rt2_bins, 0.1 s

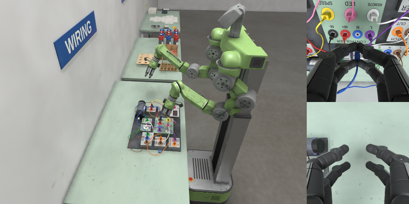R 555 -335 1027, 42 0 -91, 0 -100 0, 29, tips 18 -23 147, 18 23 147, -18 23 147, -18 -23 147. L 398 98 949, 32 0 -95, 0 100 0, 0, tips 18 3 145, 18 -6 147, -18 -8 147, -18 7 147. Base. Camera 375 1277 1925, 7 -80 -59, -100 -8 0

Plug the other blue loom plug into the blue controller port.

0 132 128 126 128 129 128 196 128 128 128 128 128 128 128 128 128 128 128 128 132 128 127 128 129 128 255 128 128 128 128 128 128 128 128 128 128 128 128 129 128 128
